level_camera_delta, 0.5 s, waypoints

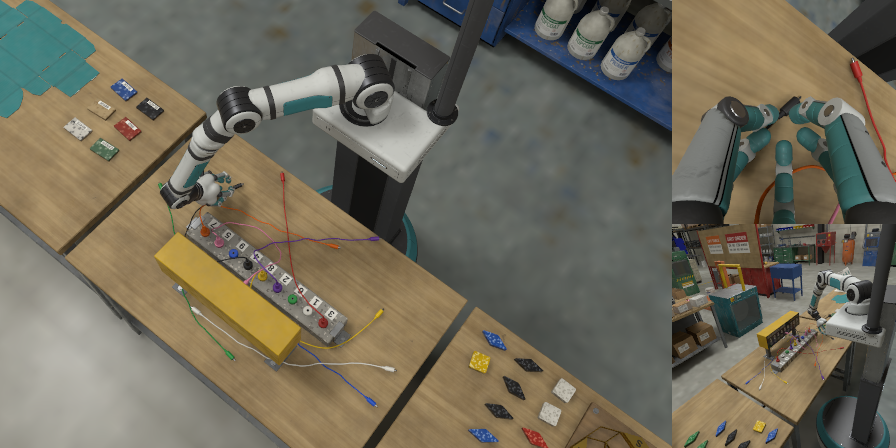R -263 1911 1024, 47 72 51, 55 21 -81, 27, tips 0 -22 147, 21 -7 146, 13 17 147, -13 18 147, -21 -7 146. Base. Camera 1965, 5 90 42, 100 -6 0

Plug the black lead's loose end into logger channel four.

R522519522500499500501t500500500i500500501m500500500r500500500l500500501 B500500500
